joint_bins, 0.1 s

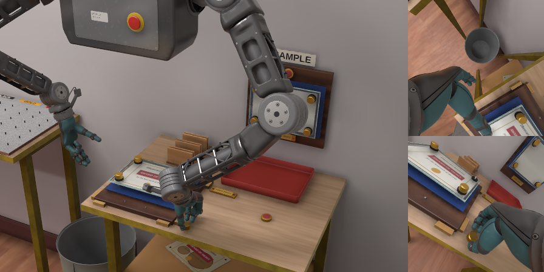R joints -25 42 -85 95 -66 -69 123, -37 -173 22, 0 0 -100, 100 -1 0, 30, tips 15 24 124, 24 69 125, 6 69 125, -10 40 66. L joints -58 44 -7 114 50 -42 97, 89 241 94, 0 -87 -50, 0 -50 87, 96, tips 15 12 123, 24 -106 124, 6 -106 125, -10 -41 66. Torso joints 611. Base. Camera -1231 -764 1025, 80 36 -47, 42 -91 1

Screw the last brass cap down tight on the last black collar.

128 127 128 125 128 129 129 58 128 128 128 128 128 128 128 127 128 128 128 128 128 128 128 128 128 128 128 255 128 128 128 128 128 128 128 128 128 128 128 128 128 128 128 128
